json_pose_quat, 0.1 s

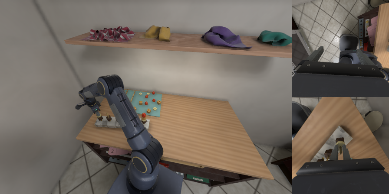R 571 -337 930, 0 0 -100, 93 -37 0, 13. L 370 246 1284, 0 0 -100, 0 -100 0, 110. Base. Head -64 43. Camera 8 -74 1576, 32 -65 -69, -90 -44 0
{"right": {"position": [0.571, -0.337, 0.930], "rotation": [0.001, 0.829, 0.559, 0.002], "gripper": 0.013}, "left": {"position": [0.370, 0.246, 1.284], "rotation": [0.000, 1.000, 0.000, -0.001], "gripper": 0.110}, "base": [0.000, 0.000, 0.000], "head": [-1.119, 0.756]}

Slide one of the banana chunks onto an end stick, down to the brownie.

{"right": {"position": [0.570, -0.337, 0.919], "rotation": [-0.001, 0.829, 0.560, 0.001]}, "left": {"position": [0.370, 0.246, 1.285]}}
